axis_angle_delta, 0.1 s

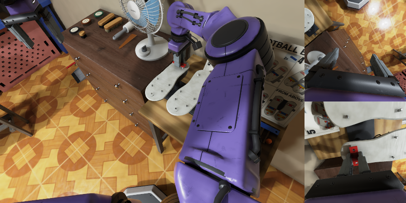R 644 -351 179, 0 0 -100, -69 72 0, 21. L 588 100 417, 0 0 -100, 0 100 0, 94. Base. Camera 111 -238 681, 56 5 -83, -10 -99 -13

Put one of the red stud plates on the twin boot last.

right position: 0.0 0.0 -1.2; rotation: -0.34 -0.94 0.00 0.1; gripper: 0.0
left position: 0.0 0.0 0.0
base: 0.0 0.0 0.0
